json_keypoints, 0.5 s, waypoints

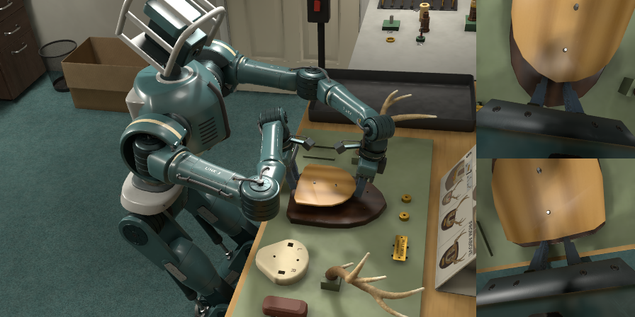R 347 -11 76, 23 2 -97, 2 -100 -1, 30. L 529 -9 76, -21 0 -98, -3 100 1, 31. Base. Camera 682 -1246 1118, -30 75 -60, 95 30 -10
{"right": {"points": [320.2, -13.4, 192.4, 346.7, 13.9, 75.9, 348.0, -36.1, 75.2]}, "left": {"points": [554.4, -9.6, 193.1, 528.2, 16.0, 76.0, 529.6, -34.6, 75.6]}, "base": [0.0, 0.0, 0.000]}

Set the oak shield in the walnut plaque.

{"right": {"points": [326.7, -15.0, 179.3, 357.5, 13.0, 64.1, 358.7, -36.8, 63.0]}, "left": {"points": [547.7, -14.5, 176.1, 517.4, 10.3, 59.9, 518.8, -40.0, 59.7]}}
